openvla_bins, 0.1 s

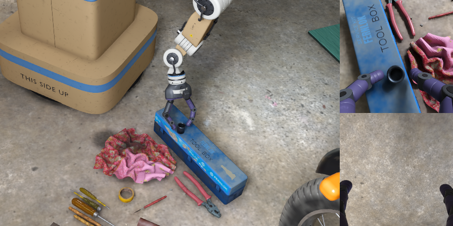R -821 -209 1465, -10 69 72, 90 37 -23, 126, tips 0 -74 146, 0 74 147. L 38 37 1662, 9 95 31, -93 20 -32, 37, tips 0 28 146, 0 -26 146. Camera 1343, 10 -69 -71

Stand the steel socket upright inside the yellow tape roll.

128 128 128 128 128 128 255 128 128 128 128 128 128 128 128 128 128 128 128 62 128 123 128 128 132 128
